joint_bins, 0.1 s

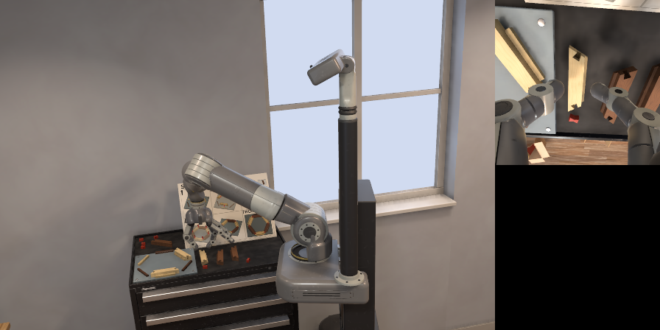R joints -3 58 -60 95 36 73 66, 526 -349 65, 0 0 -100, -95 -32 0, 33, tips 0 -29 176, 30 124 157, 0 27 178, -30 125 157. Torso joints 892. Base. Camera 15 1476 1007, 15 -94 -30, -99 -13 -7

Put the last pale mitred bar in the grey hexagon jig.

128 129 128 128 128 128 128 48 128 130 128 128 128 128 128 126 128 128 128 128 128 128 128 128
